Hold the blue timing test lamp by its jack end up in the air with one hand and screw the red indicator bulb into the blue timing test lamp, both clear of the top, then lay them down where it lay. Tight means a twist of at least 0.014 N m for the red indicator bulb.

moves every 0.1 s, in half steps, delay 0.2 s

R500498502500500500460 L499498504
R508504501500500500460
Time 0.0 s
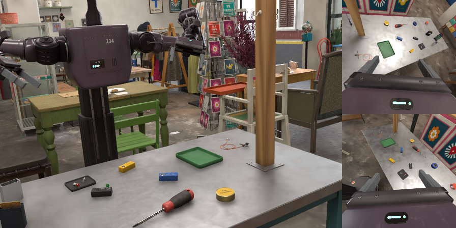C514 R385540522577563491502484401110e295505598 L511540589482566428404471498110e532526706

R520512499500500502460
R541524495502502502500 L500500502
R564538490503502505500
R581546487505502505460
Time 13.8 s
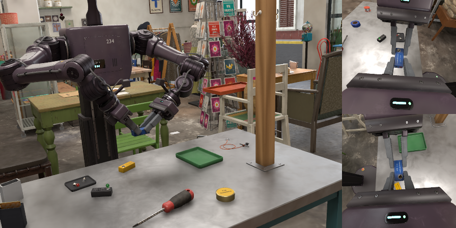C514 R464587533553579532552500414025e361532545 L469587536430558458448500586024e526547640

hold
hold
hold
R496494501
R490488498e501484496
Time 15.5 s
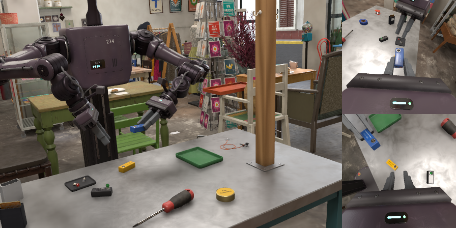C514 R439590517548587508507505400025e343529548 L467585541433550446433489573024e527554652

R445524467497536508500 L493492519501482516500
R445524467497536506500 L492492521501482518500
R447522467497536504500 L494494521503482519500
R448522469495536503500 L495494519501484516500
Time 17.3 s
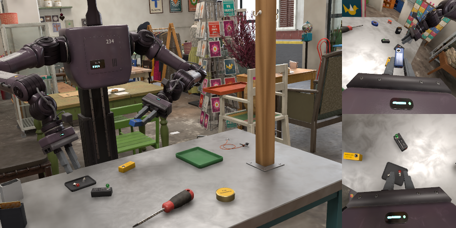C514 R415606500538590480453500412025e328532556 L464583549438535430421467552024e526561671

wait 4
R502504502500500502497
R502512500
R504524499500502500500
R505532497
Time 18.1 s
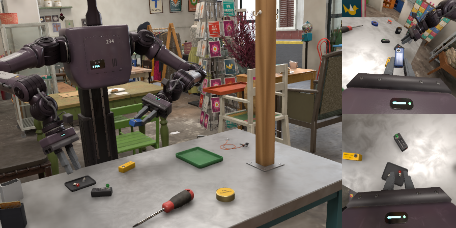C514 R415607500537591480453500412025e329532555 L464583549438535430421467552024e526561671

R507532497
R509528497
R506522499
R506516499
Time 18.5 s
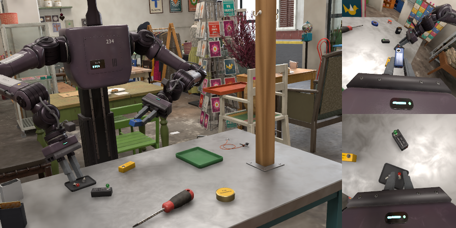C514 R417614499537591480452500412022e330535555 L464583548438535430421467552024e526561671

R504510501
R504504501
hold
hold
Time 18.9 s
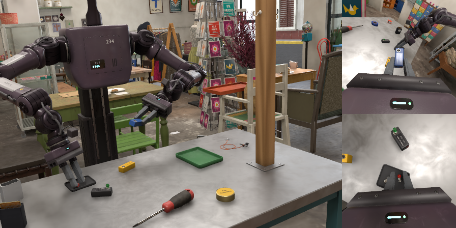C514 R418617498537591480452500412022e333536554 L464583548438535430421467552024e526561671

R500498502500500500497
hold
hold
R499498504500500500497
hold
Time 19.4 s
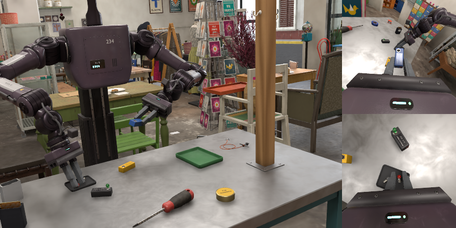C514 R418617498537591480452500412019e333537554 L464583549438535430421467552024e526561671

R500498502500500500497
hold
R502498502500500500497
hold
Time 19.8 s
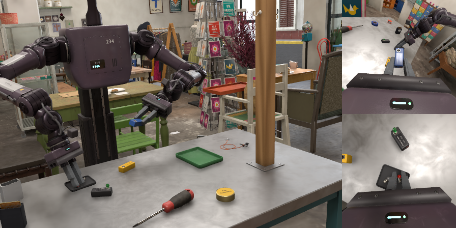C514 R418617498537591480452500412013e333537554 L464583549438535430421467552024e526561671

hold
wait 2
R500490502
R500478502
R499460504
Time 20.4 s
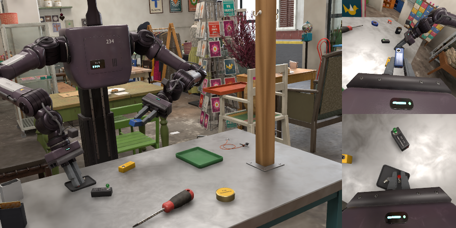C514 R418617498537591480452500412010e333537554 L464583548438535430421467552024e526561671

R501448504498500500500
R508444511497498493500
R519446521498494488500
R529452531499488480500
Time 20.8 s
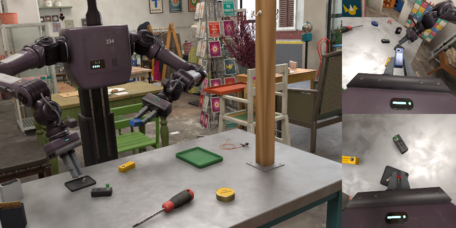C514 R418609499538590479452500412010e332534554 L464583548438535430421467552024e526561671

R540458539497486471500
R542464543497486469500
R543462546495486469500
R543460546495484469500
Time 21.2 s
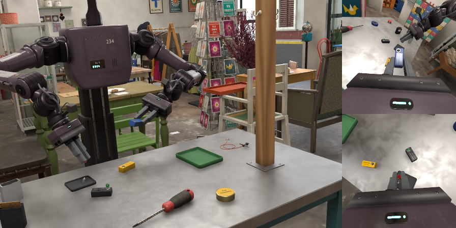C514 R425599506554582482460506408010e326532557 L464583549438535430421467552024e526561671

R543460546495484467500
R542460543495486467500
R541460545493488468500
R541460545493488468500
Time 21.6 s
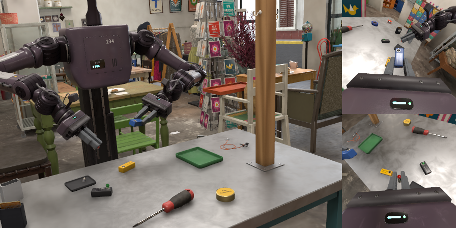C514 R435590515574566486473511404010e320532562 L464583549438535430421467552024e526561671

R541460545493486466500e493502507
R541458545493488466500
R539458545493488466500
R539460547493488466500
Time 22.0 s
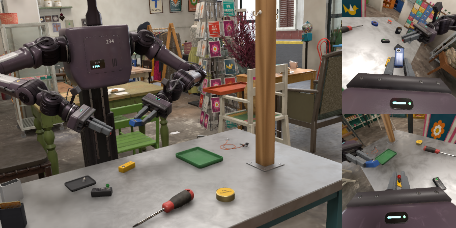C514 R444582525589546491485511402010e316533565 L464583549438535430421467552024e526561671

R539458547491490466500
R539458547491490466500
R537460545493492468500
R536470538494492473500
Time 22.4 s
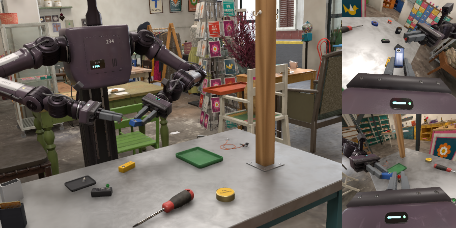C514 R453573534598522497495508400010e317536566 L464583548438535430421467552024e526561671

R538482530495494479500
R537500520496496487500
R533514509
R526514504
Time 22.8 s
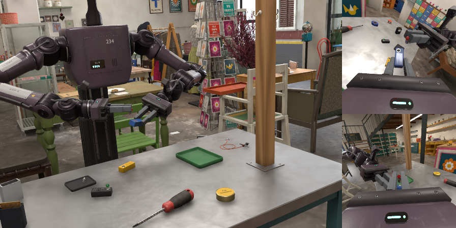C514 R461568542600504502502504400010e321542564 L464583549438535430421467552024e526561671

R516508503
hold
R500500502
hold
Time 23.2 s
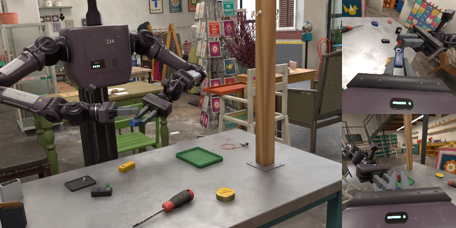C514 R466571542600503502502503400010e325546563 L464583548438535430421467552024e526561671

hold
hold
hold
hold
R498500502
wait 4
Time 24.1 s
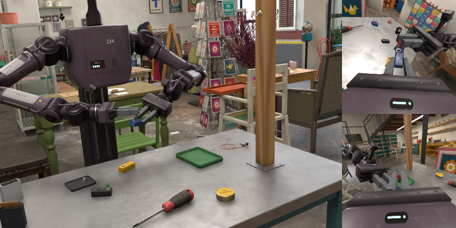C514 R466571542600503502502503400010e326547563 L464583549438535430421467552024e526561671

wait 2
R500500502
R498502502
R495506503
R493510503
R494510501
R496510501
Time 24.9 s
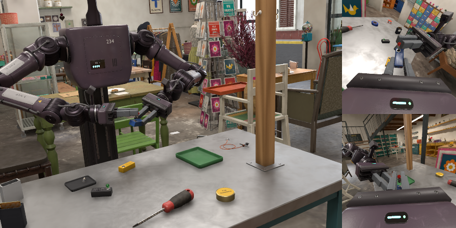C514 R465572542600503502502503400010e325547563 L464583549438535430421467552024e526561671

R495508503
R495506503
R498506502
R498504502
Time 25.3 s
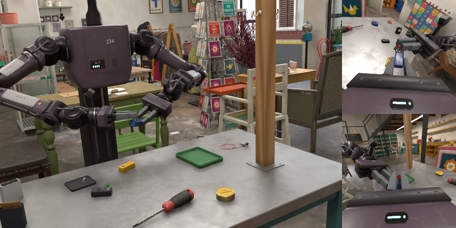C514 R464574542600503502502503400010e325547563 L464583549438535430421467552024e526561671

hold
hold
R500500502500500500514
hold
hold
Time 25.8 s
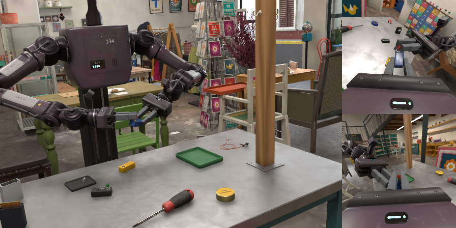C514 R464575542600502502502503400010e325547564 L464583549438536430421467552024e526561671

hold
hold
R499498504497500504500 L500500502499500496500
R499498504495498507500 L500500502499498494500
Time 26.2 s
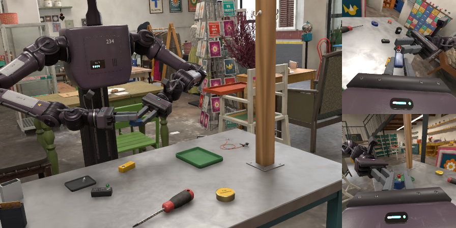C514 R464575542600503502502503400024e325547564 L464583549438535430421467552024e526561671

R498496502492494513500 L499498504500494490500
R497496504491492521500 L497496504499492484500
R499496504488490524500 L498496502499492482500
R497498504486490524500 L500498502499492482500
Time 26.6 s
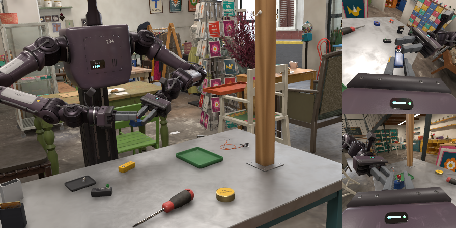C514 R464575542599510505505499400024e325545563 L464583549443539428418472550024e526561671

R498498502486490524500 L499498504497492481500
R498498502486490524500 L499498504497492481500
R499498504486490524500 L499498504497492479500
R497498504484490524500 L498496502499490480500
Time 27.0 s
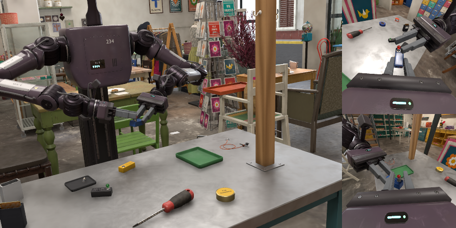C514 R463575542595529510513491401024e326540560 L464582549453545424412485545024e527560670

R495498503484490524500 L498498502499490482500
R493500503484490524500 L497498504497492481500
R495500503482490523500 L499498504497492481500
R495500503482490523500 L500498502499492482500
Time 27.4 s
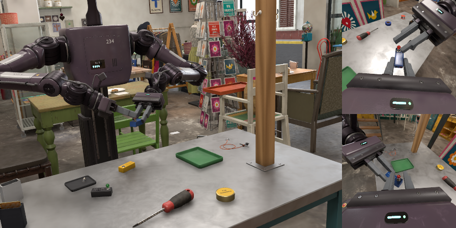C514 R463575542588547512523483404024e329536556 L464582549466551421408499539024e527560669

R493500503482490525500 L500498502499492482500
R494500501482492525500 L498498502497490481500
R496500501482492523500e536474480 L497498504497490479500
R495500503482490523500 L497498504499492480500
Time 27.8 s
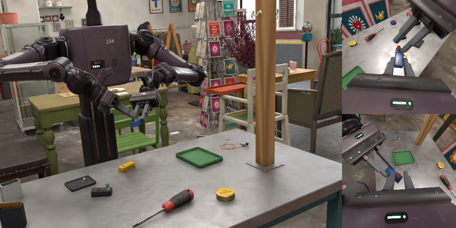C514 R461575542577563511534475409024e334531552 L464582549478553418407513533024e526561666

R496500501480490523500 L497498504499492482500
R496500501480492523500 L500498502497490481500
R495500503480492523500 L500498502497492481500
R493500503480492521500 L498498502497492481500
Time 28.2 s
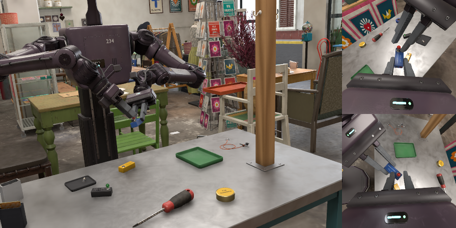C514 R460576542564577506545469416024e341526548 L463582549492555417408527527024e524562663

R494500501482494521500 L498498502497492481500
R496502501482494521500 L497500504499492484500
R498500502487496516500 L497500504500494488500
R498500502492498509500 L500498502499496492500
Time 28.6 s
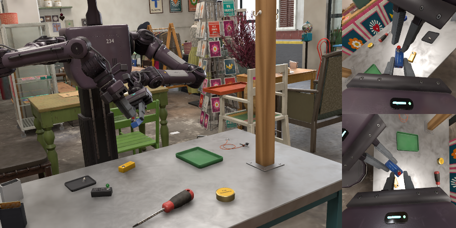C514 R459576542549587496556465425024e352520545 L463582549506553416411542520024e524560657

hold
R497498504498500502500
hold
L499500504
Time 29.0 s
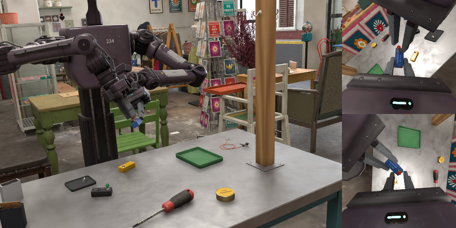C514 R459576542545589493558465426024e355519544 L463582549510553416413545518024e525559655

hold
hold
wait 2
R500498502
hold
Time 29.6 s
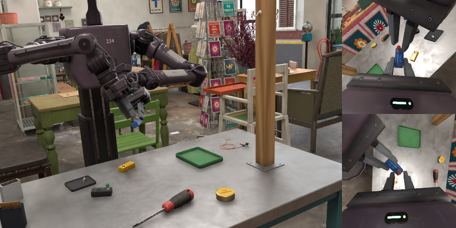C514 R459576542545589493558465426024e355518544 L463582549510553416413545518024e525559655

hold
R502500502500500500497
R502504502
R504506503502498500500
R506506503
R506506501502500500497
R504504501
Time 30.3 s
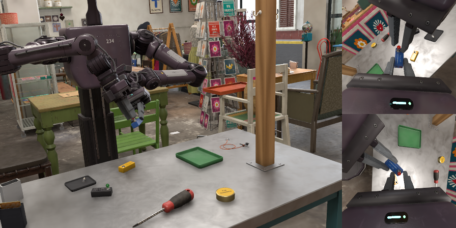C514 R460577542545589494558466426021e355519544 L463582549510553416413545518024e525559655

R502500502500500500497
hold
R497498504500500500497
hold
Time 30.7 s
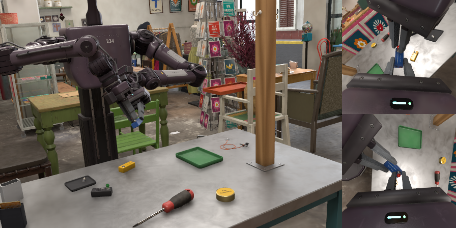C514 R461578542544589495559466426015e356519544 L463582549510553416413545518024e525559655

R500500502500500500497
hold
hold
R500498502502506498500
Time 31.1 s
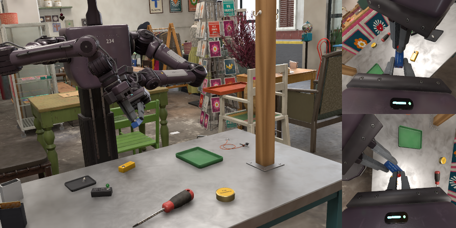C514 R461578542544589495559467426010e356519544 L463582549510553416413545518024e525559655

R500498502519542497500
R498498502539578494500
R500500502548594494500
R500500502548598494500
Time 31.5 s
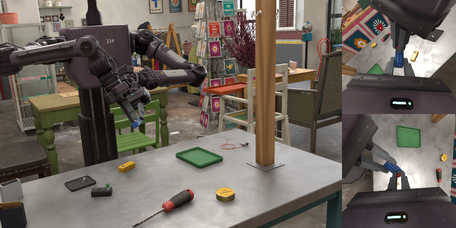C514 R461578542545589494548471417010e356520544 L463582549510553416413545518024e525559655

R500500502550598494500
R500498502550598494500e506498499
R500498502550598494500e504490499
R500498502548598494500
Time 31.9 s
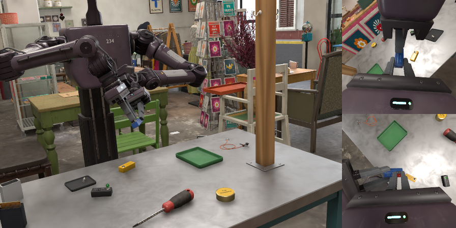C514 R461579542545589495469510406010e357524544 L463582549510553416413545518024e525559655

R500500502548598494500e502504500
R500500502550598494500e502494498 Le498502500
R500498502550598494500
R500498502550598494500e506500499
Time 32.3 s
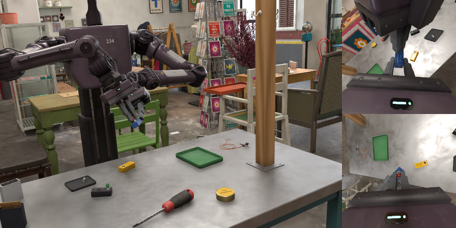C514 R461579542545589495421537451010e357524544 L463582549510553416413545518024e525559655

R500498502550596494500e500496500
R498498502548596494500 Le498498498
R498500502547598496500e506500499
R500500502549598496500e504496499
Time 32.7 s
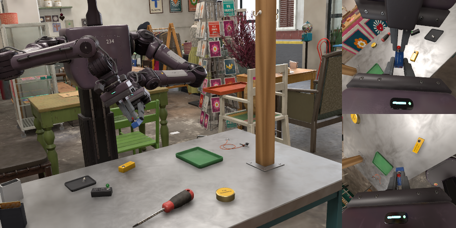C514 R461578542545589495416544531010e357523544 L463582549510553416412545518024e525559655

R500498502550598494500 Le498502500
R499500504550598494500e500504500
R500498502550598494500e504492499
R500498502550598494500
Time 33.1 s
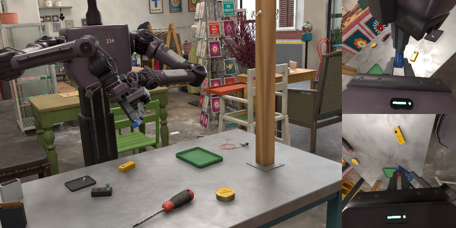C514 R461579542545589495465523591010e357524545 L463582549510553416413545518024e525559655

R498500502550598494500e504510501
R500498502548598494500e500500500
R500498502548598494500 Le498500500
R500498502545590495508e502510500
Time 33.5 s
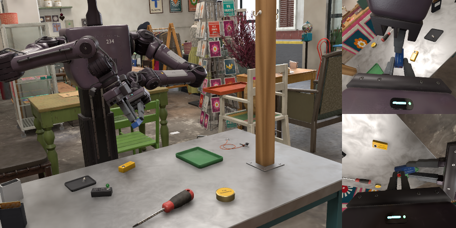C514 R461579542545589495538486592010e357525545 L463582549510553416413545518024e525559655

R500500502529556497500 Le496506499
R500498502511520498500
hold
hold
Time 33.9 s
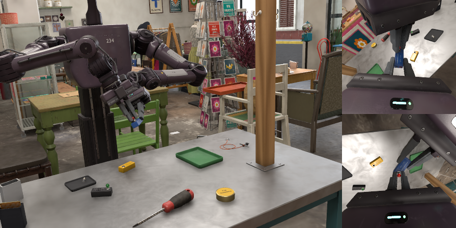C514 R461579542545589494580462546012e357526545 L463582549510553416413545518024e525559655

hold
R500500502479458503500
R500500502459418505500e500480498
R500498502450404506500
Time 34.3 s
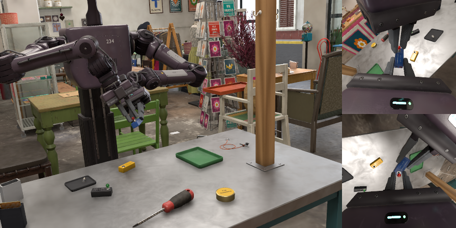C514 R461579542545589495581462544018e357526545 L463582549510553416413545518024e525559655

R498498502450402506500
R497498504450402506500
R498498502450402506500
R500498502450402506500e504476499
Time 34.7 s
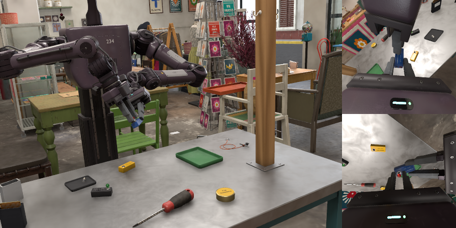C514 R461579542545589495533489594018e356522544 L463582549510553416413545518024e525559655

R500498502450402506500
R499498504450402506500
R499500504450402506500
R500498502450402506500
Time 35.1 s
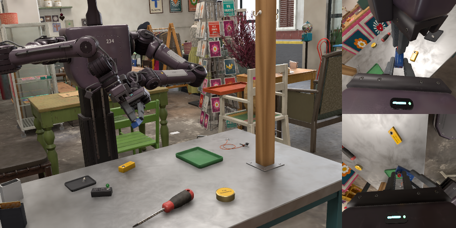C514 R461579542545589495453529583018e356517544 L463582549510553416413545518024e525559655

R500498502452402506500e502474500
R500498502452402506500
R500498502450404506500
R497498504450404506500
